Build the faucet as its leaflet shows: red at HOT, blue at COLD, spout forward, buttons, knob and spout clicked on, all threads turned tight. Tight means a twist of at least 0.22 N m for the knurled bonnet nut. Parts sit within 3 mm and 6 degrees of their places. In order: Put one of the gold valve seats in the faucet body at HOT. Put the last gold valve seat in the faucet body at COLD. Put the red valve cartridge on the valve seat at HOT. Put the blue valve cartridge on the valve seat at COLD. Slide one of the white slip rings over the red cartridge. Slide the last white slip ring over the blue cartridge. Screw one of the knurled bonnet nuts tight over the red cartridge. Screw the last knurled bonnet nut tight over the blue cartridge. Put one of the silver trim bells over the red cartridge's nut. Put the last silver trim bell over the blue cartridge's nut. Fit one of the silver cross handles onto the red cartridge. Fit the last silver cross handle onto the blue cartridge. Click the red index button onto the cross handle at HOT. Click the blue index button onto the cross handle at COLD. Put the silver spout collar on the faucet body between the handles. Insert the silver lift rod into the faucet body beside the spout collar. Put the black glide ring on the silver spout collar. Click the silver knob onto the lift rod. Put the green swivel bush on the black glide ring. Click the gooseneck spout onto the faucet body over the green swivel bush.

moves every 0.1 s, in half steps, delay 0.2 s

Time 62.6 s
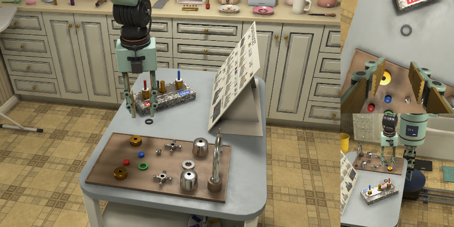C534 R473661494501600502600499506050e450473439

R490538478
R498526495
hold
hold
R500502500
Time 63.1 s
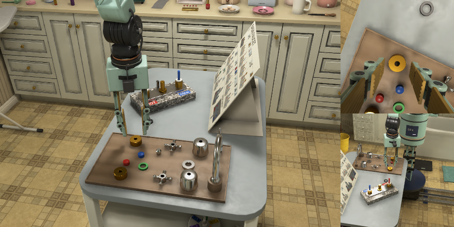C534 R469670485500600500600500509053e450477441

R500516500
R500530500
R500538500
R500538500502500501500
R500530500
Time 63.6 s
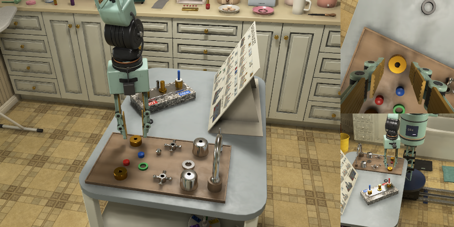C534 R469674485500600499600500509053e452481444

R500520500
R500508500
hold
hold
R500500500
